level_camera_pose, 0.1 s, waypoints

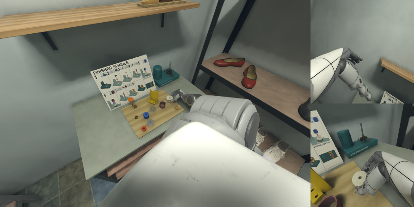R 125 647 598, -69 70 18, 26 0 97, 34, tips 12 12 134, 16 78 135, 7 47 74, -11 43 65. L -425 112 111, 8 43 90, 95 23 -20, 104, tips 9 10 133, 25 -112 135, 6 -113 135, -11 -113 131. Base. Head -53 50. Camera 674, 0 77 64, 100 0 0
R531662400431570518526500597034t500500500i500500500m500500500r500500500 L394528278508543590595523480104t500500500i500500500m500500500r500500500 B500500500 E500500

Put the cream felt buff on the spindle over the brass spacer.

R531661400432570519526500597020t500513499i501489498m500500497r500501497 E503498
